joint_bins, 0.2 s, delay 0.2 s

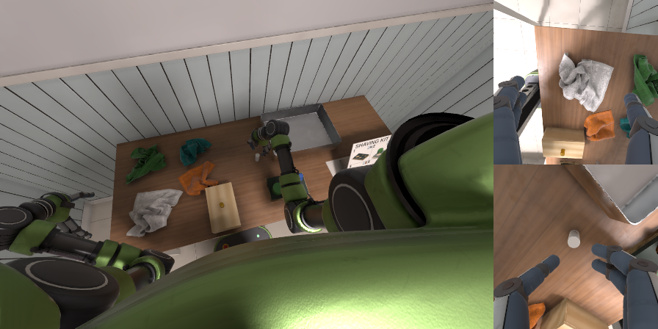R joints 7 2 99 31 -76 127, 521 -221 122, 0 0 -100, -71 -70 0, 42, tips 0 -30 145, 12 29 147, -12 29 147. L joints 52 4 126 33 -103 139, 369 489 289, 0 0 -100, 100 -8 0, 126, tips 0 75 145, 12 -74 147, -12 -74 147. Torso joints 801. Base. Camera 91 -17 935, 41 -13 -90, -31 -95 0

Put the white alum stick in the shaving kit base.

128 128 126 128 129 127 84 128 128 128 128 128 128 128 128 128 128 128 128 128 128 128 255 128 128 128 128 128 128 128 128 128 128 128 128 128
